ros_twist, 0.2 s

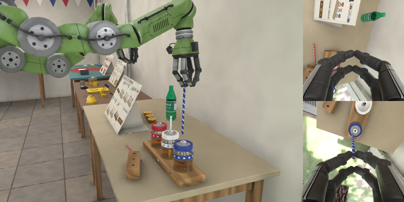R 690 -118 372, 3 -16 -99, 93 36 -3, 2, tips 19 -8 147, 18 10 147, -18 7 146, -18 -5 146. L 603 308 415, 51 13 -85, 83 21 52, 0, tips 18 7 146, 18 -6 146, -18 -9 146, -18 4 146. Base. Camera 280 -934 543, 31 92 -25, 95 -32 -1

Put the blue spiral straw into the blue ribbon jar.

right_twist: {linear: {x: 0.011, y: 0.000, z: -0.028}, angular: {x: 0.03, y: 0.00, z: -0.05}}
right_gripper: {position: 0.000}
right_thumb: {thumb_x: 0.000, thumb_y: 0.000, thumb_z: 0.000}
right_index: {index_x: 0.000, index_y: 0.000, index_z: 0.000}
right_middle: {middle_x: 0.000, middle_y: 0.000, middle_z: 0.000}
right_ring: {ring_x: 0.000, ring_y: 0.000, ring_z: 0.000}
left_twist: {linear: {x: -0.002, y: -0.002, z: 0.001}, angular: {x: 0.00, y: 0.00, z: 0.00}}
left_gripper: {position: 0.000}
left_thumb: {thumb_x: 0.000, thumb_y: 0.000, thumb_z: 0.000}
left_index: {index_x: 0.000, index_y: 0.000, index_z: 0.000}
left_middle: {middle_x: 0.000, middle_y: 0.000, middle_z: 0.000}
left_ring: {ring_x: 0.000, ring_y: 0.000, ring_z: 0.000}
cmd_vel: {linear: {x: 0.000, y: 0.000}, angular: {z: 0.00}}
